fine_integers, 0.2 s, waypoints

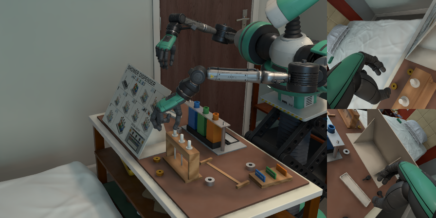R 420 -389 1056, 0 0 -100, 86 50 0, 37, tips 15 21 124, 24 73 125, 6 73 125, -10 40 67, -21 39 60. L 678 94 1004, 0 0 -100, -86 50 0, 38, tips 15 -20 124, 24 -73 125, 7 -73 125, -10 -40 67, -21 -39 59. Base. Camera 1270 1227 1627, -42 -82 -40, -89 46 -1
41979,-38927,105596,15660,27205,61,3685,1501,2098,12446,2361,7274,12539,648,7292,12522,-993,4001,6663,-2104,3897,5981,67844,9361,100450,15632,-27203,-4,3787,1509,-2039,12391,2371,-7339,12530,679,-7313,12500,-991,-4008,6655,-2100,-3913,5944,0,0,0

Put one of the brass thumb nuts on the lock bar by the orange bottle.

41985,-38968,105588,15662,27217,63,3669,1509,2085,12447,2382,7277,12463,648,7209,12538,-1076,4009,6619,-2158,3864,5969,70887,10989,96779,14344,-27999,-56,3837,1522,-2008,12395,2362,-7343,12553,684,-7333,12505,-979,-4026,6632,-2068,-3911,5972,4,-10,-1
